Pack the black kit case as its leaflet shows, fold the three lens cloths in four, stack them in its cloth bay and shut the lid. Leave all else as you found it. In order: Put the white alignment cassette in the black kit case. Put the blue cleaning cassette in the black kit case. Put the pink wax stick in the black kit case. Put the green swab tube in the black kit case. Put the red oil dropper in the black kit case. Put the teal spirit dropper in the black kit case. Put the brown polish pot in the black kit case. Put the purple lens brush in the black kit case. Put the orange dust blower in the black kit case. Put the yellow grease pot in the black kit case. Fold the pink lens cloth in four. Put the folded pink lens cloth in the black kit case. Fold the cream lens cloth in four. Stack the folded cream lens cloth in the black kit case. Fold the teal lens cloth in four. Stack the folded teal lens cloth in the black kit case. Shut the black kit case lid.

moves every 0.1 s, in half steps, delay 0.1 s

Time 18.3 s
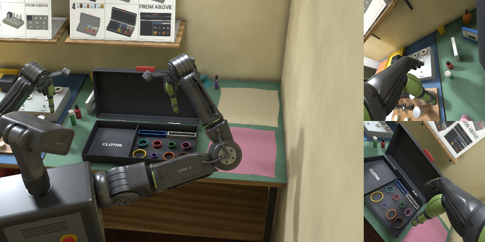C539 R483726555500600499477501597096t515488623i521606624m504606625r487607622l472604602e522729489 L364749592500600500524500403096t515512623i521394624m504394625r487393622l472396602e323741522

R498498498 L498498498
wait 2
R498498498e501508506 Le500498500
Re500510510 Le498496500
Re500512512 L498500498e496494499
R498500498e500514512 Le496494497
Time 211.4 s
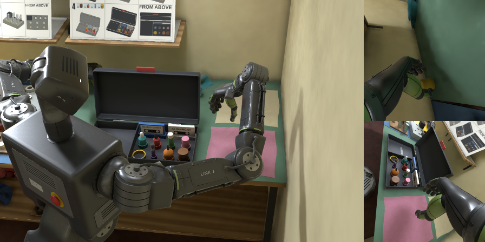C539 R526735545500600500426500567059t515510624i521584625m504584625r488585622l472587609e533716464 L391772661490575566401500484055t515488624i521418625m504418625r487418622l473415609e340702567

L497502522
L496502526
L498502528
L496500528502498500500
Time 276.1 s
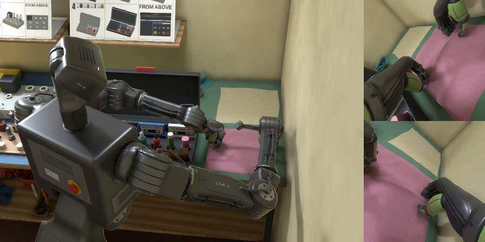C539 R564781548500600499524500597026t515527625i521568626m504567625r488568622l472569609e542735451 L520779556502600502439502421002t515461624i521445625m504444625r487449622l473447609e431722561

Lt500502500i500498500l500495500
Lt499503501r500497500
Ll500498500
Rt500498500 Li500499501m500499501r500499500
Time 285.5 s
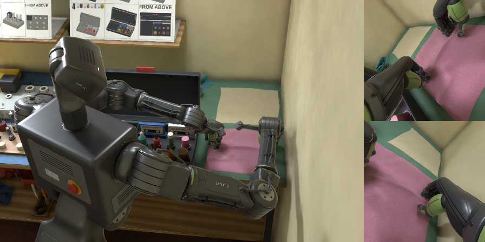C539 R564781548500600500524500597026t515526624i521567626m504567625r488568622l472569609e542736451 L520779556502600501439502421000t514457625i523450625m504449625r487453622l472451609e431722561

hold
hold
hold
Ri501501499
Rt500498500
hold
hold
Ri499500501
Rt500498501
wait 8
Ri501499499
hold
hold
Ri500501500
hold
hold
hold
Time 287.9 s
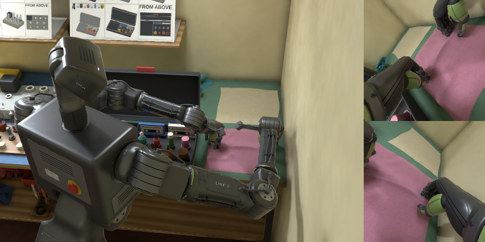C539 R564781548500600500524500597026t515527625i521567625m504567625r488568622l472569609e542736451 L520779556502600501439502421000t514457625i523450625m504449625r487453622l472451609e431722561

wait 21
Rt499498500
hold
hold
hold
Rt499498501
hold
hold
hold
hold
hold
hold
R498500500t499497500l500501500 L498500502t502484494i497510496m500503499
R498498498t500495500i500502500m500502500r500502500l500502500 L498498502t503479492i497513495m501504498
R498492498i500502501 L498492502t502486495i498508497m500501499r500498500l500498500
R498486498t500490500i500506500m500506500r500506500l500506500 L498484502t502497498i499501499m500498500r500494500l500496500
R499480496t500490500i500509500m500509500r500509500l500509500 L498480498t502514500i499484500m500482502r500483500l499481501
R497482493t500496500i500505500m500506500r500505500l500506500 L497484493t502508500i500489501m500496500r500492500l499489500
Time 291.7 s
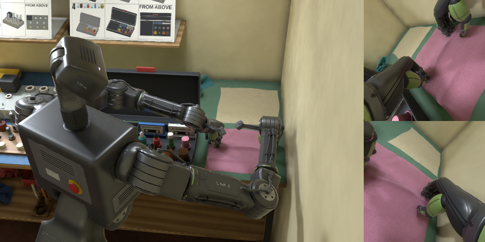C539 R564780548500600499524501597034t515521625i521570625m504570625r488571622l472572609e542735451 L520778556502600501439502421000t513456625i522449626m504448625r487451622l472449609e431722561

R499492494t500490500i500513500m500513500r500512500l501511500 L499492492t501516500i500486500m500488500r501491499l500489500
R501502494t500497500i499505500m500505500r500505500l500505500 L499500492500500500500t500505500i500497499m500500499r500497500l501498499
R501508496t500491500i499510500m500510500r500510499l500509499 L499506496t500514500i500488499m500487500r500488500l501489500
R498508498 L498510498t500522500i500480499m500480500r500475500l500479500
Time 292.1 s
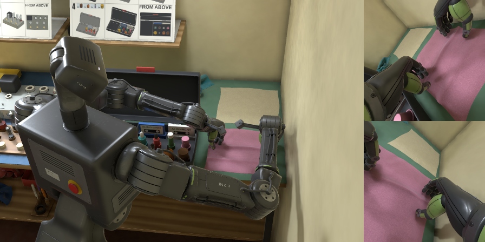C539 R564779547500600500524500597056t515511625i521582625m504582625r488582622l473584610e542735450 L521776555502600502439502421018t515470624i521436626m504436625r488439621l472435610e432721561

R496506499 L498508498t500528500i500474500m500474500r500475501l500475499
R496504499l500502500 L496504499i500480500m500480500
Lr500490500l501493498
Ll500496498
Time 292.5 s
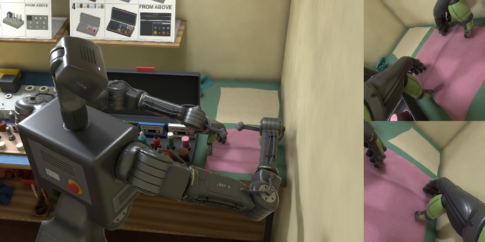C539 R564780547500600500524500597066t515506625i521587625m504587625r488588621l472590609e542735450 L521778554502600502439502421069t515495625i521411626m504412625r487413622l472410609e432722560

R498496500 Lr500496499l500497499
Ll500498500
L498498500
R498500500 L498502500l501500500
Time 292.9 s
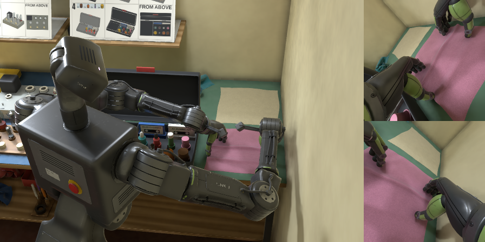C539 R564781547500600500524500597066t515506625i521587625m504588625r488588621l472590609e542735450 L521778555502600502439502421076t515499624i521408626m504408625r487407622l472406608e432722560

R498504500 L498504500l500499500
R496506499 L496506499
R496508497 L496506499
L498508500
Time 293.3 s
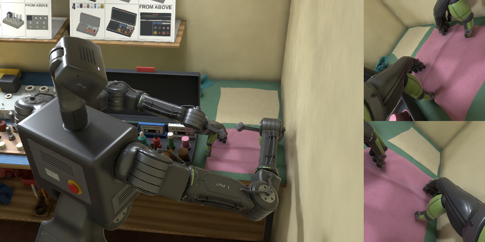C539 R564781547500600500524500597067t514506625i521587625m504587625r488588621l472590609e542735450 L521779555502600501439502421076t515499624i521408626m504408625r487407622l472407608e432723560

R498508500500500500500
R498508500t501500500m501500500 L496506499t500499500
Rt501501500
Lm501500500
hold
Rt501502500m500501501
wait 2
Rt500504500i500498500m500499500r500494500l500494500 Lt500496500m500501500r500506500l500504501
Rt500509500i500496500m500498500 Lt500492501i499503500m500502500
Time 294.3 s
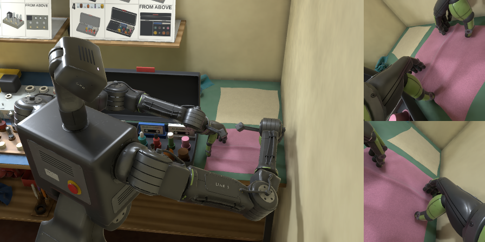C539 R564781547500600500524500597067t515505624i521587625m504587625r488588621l472590609e542736450 L521779555502600501439502421077t515499624i521408626m504408625r487407622l472407608e432723560

Ri500496500l500495500 Lt500491501
Ri500497500m500497500r500497500 Li500503500m500503500
Rt501509500i500498500m500496500l500498500 Lr500501500
Ri500498500r500498500 Lt501492500i500501500l499497499
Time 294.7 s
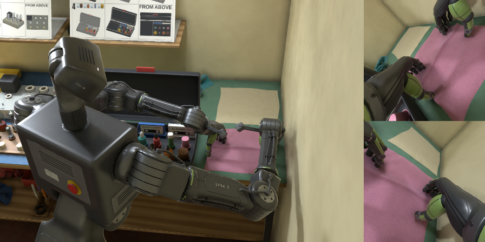C539 R564781547500600500524500597063t515507624i521583625m504587625r488581621l472583609e542736450 L521779554501600501439502421073t514497625i521411626m504409625r487413622l473414610e432723560

Rt501509500 L498506502i500501500m500502500
Ri500498500m500495500r500498500l500499500 Lr500501500l499498499
Rt501509500 Lt501491500i500502500m500503500
Rl500499500 Lr500502500l499498499
Rt501509500i500499500m500495500r500499500l500499500 Lm500504500l499498499
Ri500498500l500499500 Lt501490500i500502500r500502500l499498499
Rr500499500l500499500
Rt501509500m500496500r500498500l500499500 Lm500503500l499498498
Rm500496500l500498500 Lt501490500i500502500m500504500r500502500
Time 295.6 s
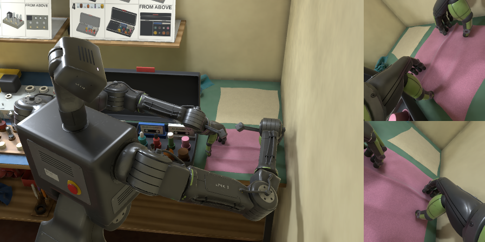C539 R564781547500600500524500597057t515509624i520579625m504584625r488578621l472580609e542736450 L521779554501600501439502421068t514495624i521413626m504411625r488416622l473417611e432723560

R496506499t500509500i500499500 Ll500499498
Rm500496500 Li500502500l500500499
R498508500t501509500i500498500m500496500r500499500 Lt501490500i500503500m500503500r500501500
Rl500499500 Lr500501500
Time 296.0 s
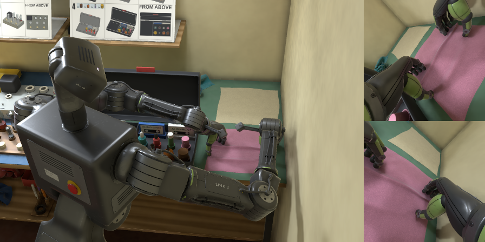C539 R564781547500600500524500597054t515511625i520578625m504581625r488576621l472578609e542736450 L521779554501600501439502421064t514494624i521415625m504414625r488418622l473416609e432723560

Rm500497500r500498500 Lt501490500m500503500r500502500l500501500
Rt501510499i500498500m500497500l500498500 Lt501490500i500502500m500503500
R498506500 Ll500501500
Lt501490500i500502500r500501500l500501500
R498508500t500509499i500497499m500496499r500498500l500498500 Li500502500m500502500
Rr500497500 Lt501490500i500502500m500502500r500501500l500501500
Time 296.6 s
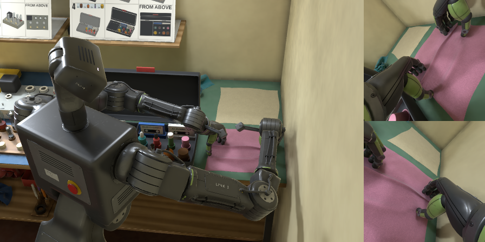C539 R564781547500600500524500597047t515516624i520577625m504579625r488575621l472576609e542736450 L521779554501600501439502421062t514493624i521416625m504416625r488419622l473417609e432723560

Rl500498500 L498504502t501490500
Ri500499500m500498500l500498500 Lt501490500i500502500m500502500r500501500l500501500
Rt500507500r500499500 Li500502500m500502500r500501500
Ri500499501 L497506504t501490500i500502500m500502500r500502500l500501500
Rt500508499i501498500m500499500r500499500l501499500 Li500502500m500502500l500501500
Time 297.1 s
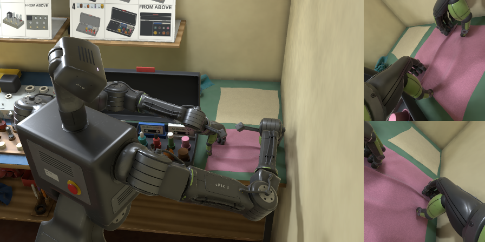C539 R564781546500600499524501597042t515517624i520573625m504575625r488571621l472573609e542736450 L521779554501600501439502421057t514491624i521418625m504418625r488421622l473419609e432723560

Rm500498500r500498500 Li500502500
Rt500508499i500498500l500498500 L497506504502498500500m500502500l500501500
Lt501490500i500502500r500501500l500501500
Rt500508499m500499500
Rt500509499i500499500m500499500r500499500l500499500 Ll500501500
Ri500499500 Lt501490499m500501500r500501500
Rm500499500 Li500502500l500501500
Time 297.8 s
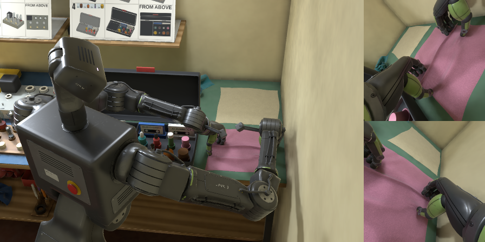C539 R564781546500600500524500597038t515519624i521571625m504572625r488569621l472571609e542736450 L520779554501600501439501421055t514490625i521420626m504420625r488423622l473421609e432723560

Rr500499500l500499500 Lt501490499m500501500
Ri500498499m500499500 Lt501491500i500503500m500502500r500502500l500502500
Rt501508499 Lt501491500m500502500
Ri500499500 Li500503500m500502500l500502500
Lt501491499i500503499m500502500r500502500l500502500
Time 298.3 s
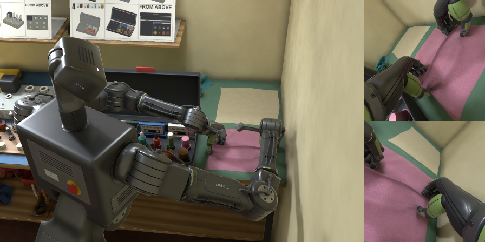C539 R564781546500600499524501597036t515520624i521569624m504571625r488568621l472570609e542736450 L520779554501600501439502421049t514486624i521422626m504422625r488425622l472423609e432723560

Lt501491499m500502500
Li500503500l500502500
Rt500508499i500499500m500499500l500499500 Lt501491499r500501500
Rr499499500 Lt501490499m500501500
Li500502500m500502500r500501500l500501500
Lt501491500i500502500m500502500r500502500l500502500
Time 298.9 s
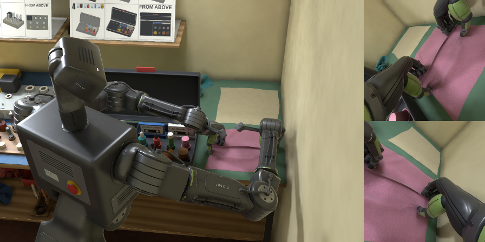C539 R564781546500600499524501597035t515520624i521569625m504571624r488568621l472570609e542736450 L521779554501600501439502421044t514483624i521425625m504424625r488427622l472425609e432723560

hold
Rt501509499 Lt501491499i500502500m500502500r500502500
Lt501491499i500503500m500502500r500502500l500502500
L499506504t501491499m500502500
R498506502i500499500m500499500l501499500 Lt501491499r500502500
Rr500499500 L499504504t501490499i500502500m500501500l500501500
Lm500501500l500501500
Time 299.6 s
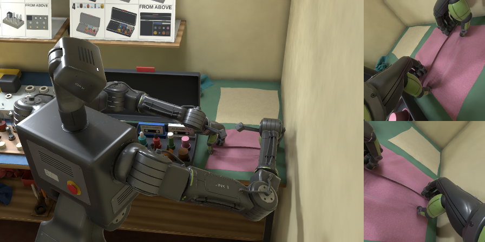C539 R564781546500600499524501597033t515521624i521569625m504570624r487567621l472569609e542736450 L521779554501600501439501421038t514481624i521427625m504428625r488430622l472428609e432723560

R498504502i500499500l500499500 Lt501491499i500503499m500502500r500501500l500502500
Lt501492499m500502500r500502500l500502500
Rt500507499 L497502504
Rt500506500i500499500m500499501r500499500l500499500 Li500501500m500501500l500501500
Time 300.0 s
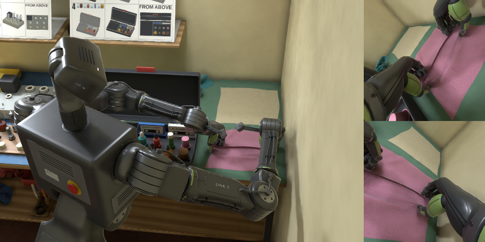C539 R564781546500600500524500597030t515524624i521568625m504569624r487566621l473568609e542736450 L521779554501600501439502421033t514477624i521430625m504430625r488432622l472430609e432723560

Lt501493499i500502500m500501500r500501500l500502500
Ri500498500m500499500l500499500 Lm500502500r500501500
Rt500507499i500498500m500498500r500498500l500498500 L498504502t501494499r500502500
Rt500508499i500498500m500497500 Li500501500l500501500
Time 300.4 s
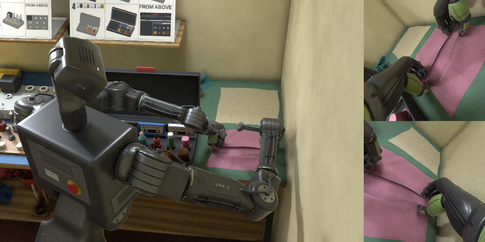C539 R564781546500600500524500597028t515525624i521567625m504569625r487565621l472567609e542736450 L521779554501600501439502421027t515473624i521432625m504431625r488434622l472432609e432723560

R498504500i500498500r500498500l500498500 Li500501500m500501500l500501500
Rr500498500l500498500 Lr500501500
Rt501508498i500498499m500498499r500497500l500498500 Lt501494499i500501500m500501500l500501500
Rm500498499l500498500 Li500501500
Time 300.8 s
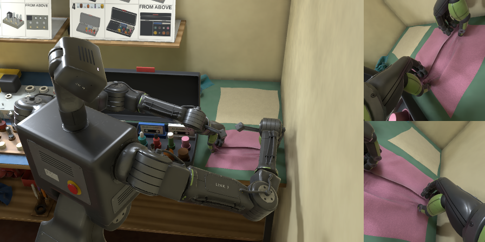C539 R564781546500600500524500597023t515527624i521564625m504566625r487563621l472564609e542735450 L521779554501600501439502421025t515473624i521433625m504433625r488436622l472433609e432723560

Ri500498500
L498502502i500501500m500501500r500501500l500501500
Rm500499500
Li500501500
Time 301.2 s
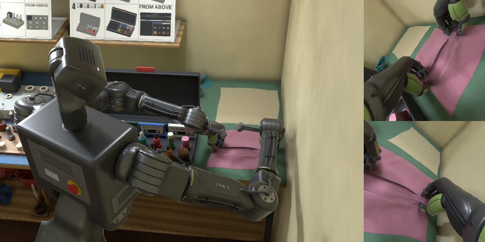C539 R564781547500600500524500597016t516532623i521562625m504565624r487561621l472563609e542736450 L521779554501600501439502421024t515472624i521434625m504433625r488436622l472434609e432723560

R496504499l500499500 Lt501494499i500501500
Rt500502500m500499500r500499501 Ll501501500
Li500501500m500501500r500501500
Rt500503500 L498504502
Ri500499500m500499500l500499500 Lt500495499i500501500l500501500
R498506500r500499500 Li500501500m500501500
R498506500
Rt500503499m500498500 Li500501500r500501500
Lt501495499i500502500l500501500
Rl500499500
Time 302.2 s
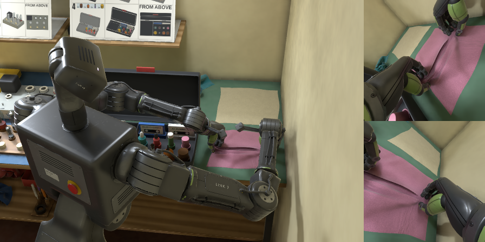C539 R564781547500600500524500597014t515533623i521562625m504563625r487559622l472561609e542736450 L521779554501600501439502421020t515470624i521435625m504435625r488438622l473436609e432723560

Ri500499500 L498502502t501494499m500501500
R496504497t501503500r500499500 Lr500501500
L496502499i500501500m500501500l500501500
Ri500499500 L496504499t500498500i500501500m500501500
Ri500498500m500498500r500499500l500499500 Lr499501500
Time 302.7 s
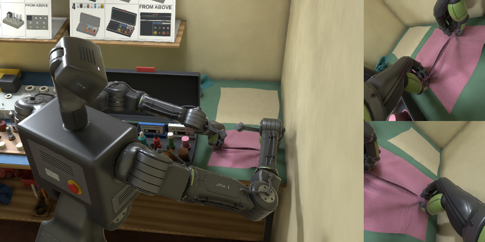C539 R564781547500600500524500597012t515535623i521561625m504562625r487558622l472560609e542736450 L521779555502600502439503421013t516465623i521437625m504437625r488439621l473438609e432723560

R496506497t501503500 Li500501500m500501500l500501500
Lt500498500i500502500r500501500
Rt501503499i500498499r500498500l500499500 Lr500501500l500501500
Rt501504499i500497500m500497500l500498500 Lm500501500r500501500
Lt500497499i500503499m500502500r500502500l500501500
Ll500501500
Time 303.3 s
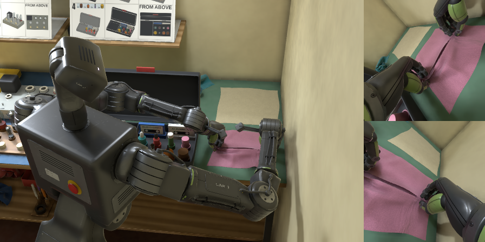C539 R564781547500600500524499597006t516538623i521558625m504561625r487556622l472558609e542736450 L521779555502600502439503421012t516464623i521437625m504438625r487441621l472439609e432723560

Rr500499500
Rt500501500i500499500m500498500l501499500
Rr500499500 Li500502500
Rt500503499i500498499m500497499r500499500 Lt500498500
R497506495t500508497i500495498m500496498r500499500l500499500 Lt500493498i500505499m500502499
Rt501511496i500493497m500495498 Lt501490497i500508498m500503499l500501500
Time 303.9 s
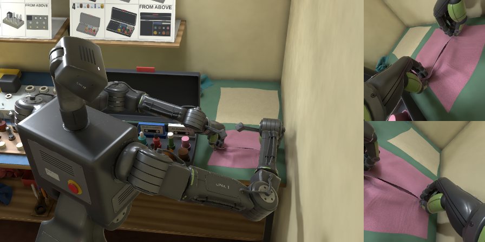C539 R564781547500600501524499597003t516540622i521557625m504559625r487555622l473556609e542736450 L521779555502600502439503421008t516461622i521438625m504439625r487442621l472440609e432723560

Lt501491497m500503499r500501500
Lm500503500l500502500
R496506497m500498500r500499500 Lt500494498i499507498
L494506497r500501500
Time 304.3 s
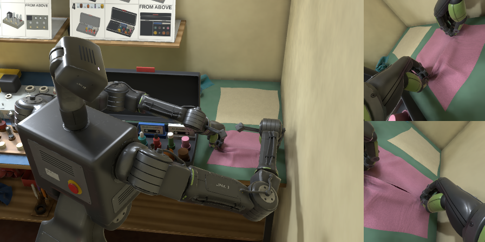C539 R564781547500600500524499597000t515546621i521555624m504555623r487554622l473556609e542736450 L521779555502600502439503420000t516456621i521440624m504442624r487443621l472442609e432723560

Rt500492504i500503502m500501502r500496500l500498500 Li499507498m500503499r500502500l500501500
R498498500500500500500t500494504i500500502m500498502r500494499l500495500 L498498500500500500500t501493498
Rt500496503r500494499l500495500 Li500508498l500501500
Rt500501501i500497500m500496500l500495500
Rt500503501i500495500m500495500 Lt501492497m500503499r500501500l500501500
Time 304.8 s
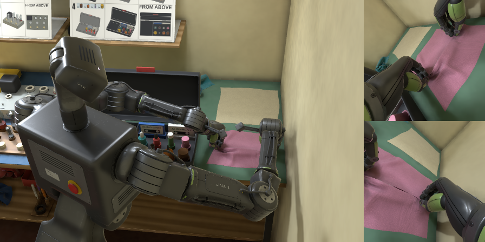C539 R564781547500600501524499597000t515541624i521555625m504553625r487548621l472552609e542736450 L521779555502600502439503421000t516456622i521441624m504442624r487445621l472443609e432723560

Rt500504500i500495500m500495500 Li499508498m500504499l500502500
Rt500505500i500494499m500495500 Lr500501500
Rt500504498i500495498m500498499 Lr500501500
Rt501512496i499492497m500497498 Lt501490496i500508497m500504499r500501500
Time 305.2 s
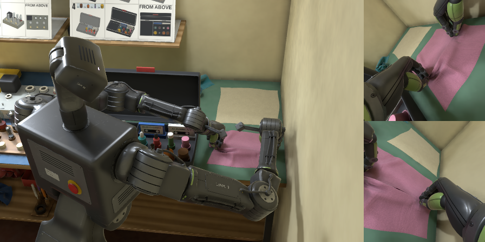C539 R564780547500600501524499597000t515542625i521553626m504549626r487547621l472549609e542736450 L521779555502600502439503421000t516456622i521442625m504443624r487446621l472444609e432723560

Rt502518493i499489496m501495497 Lr500501500l500501500
Rt502520493i499489496
Lr500501500
Rm500496498
